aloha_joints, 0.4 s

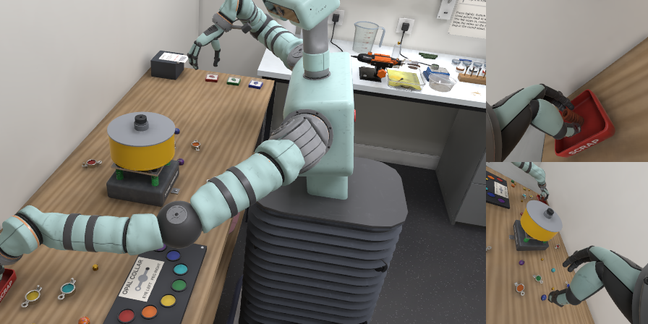R joints 71 75 -16 136 128 -111 78, 392 -174 283, 0 0 -100, 83 56 0, 49, tips 13 8 105, 20 70 106, 5 71 105. L joints 58 58 -31 47 71 -51 25, 689 532 32, 13 4 -99, -95 -26 -14, 25, tips 11 -20 105, 20 -57 106, 5 -58 105. Torso joints 188. Base. Camera 99 1081 822, 10 -82 -57, -98 -17 7
[1.008, 1.018, -0.543, 0.812, 1.243, -0.887, 0.440, 0.31, 0.011, -0.020, 0.105, 0.020, -0.057, 0.106, 0.005, -0.058, 0.105, 1.236, 1.301, -0.276, 2.373, 2.237, -1.934, 1.369, 0.61, 0.013, 0.008, 0.105, 0.020, 0.070, 0.106, 0.005, 0.071, 0.105, 0.188, 0.000, 0.000, 0.000]

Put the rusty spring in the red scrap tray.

[1.006, 1.022, -0.543, 0.822, 1.242, -0.893, 0.449, 0.39, 0.012, -0.017, 0.105, 0.020, -0.061, 0.106, 0.005, -0.061, 0.106, 1.236, 1.301, -0.276, 2.373, 2.237, -1.934, 1.369, 0.62, 0.013, 0.008, 0.105, 0.020, 0.071, 0.106, 0.005, 0.071, 0.105, 0.188, 0.000, 0.000, 0.000]
